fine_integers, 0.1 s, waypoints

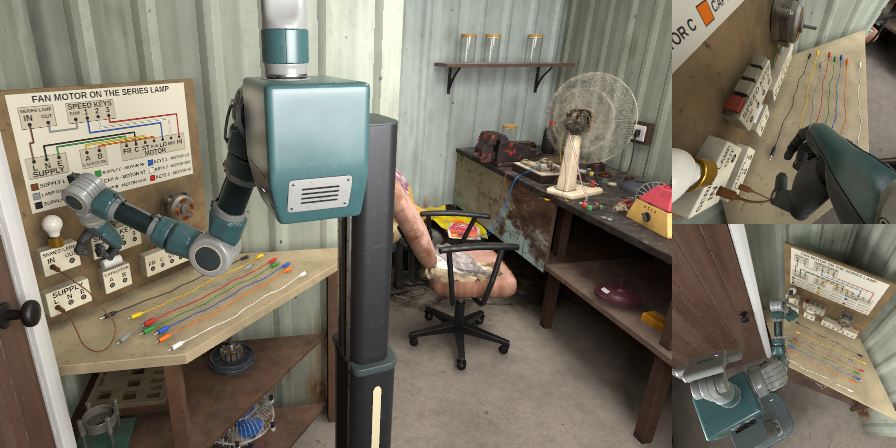R 464 -473 1009, 54 -18 -82, -78 -48 -41, 10, tips 17 29 106, 17 65 108, 7 44 74, -10 41 65, -22 39 59. Base. Camera 248 788 1520, -31 -88 -35, -94 34 0
46402,-47270,100932,-24336,15200,-8716,998,1737,2929,10644,1746,6489,10789,652,4365,7390,-996,4071,6517,-2156,3905,5907,0,0,0

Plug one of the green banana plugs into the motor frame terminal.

40699,-49122,100735,-23993,16649,-8395,979,1572,2887,10601,1762,6531,10789,650,4358,7316,-989,4019,6542,-2131,3911,5916,30,-31,-4
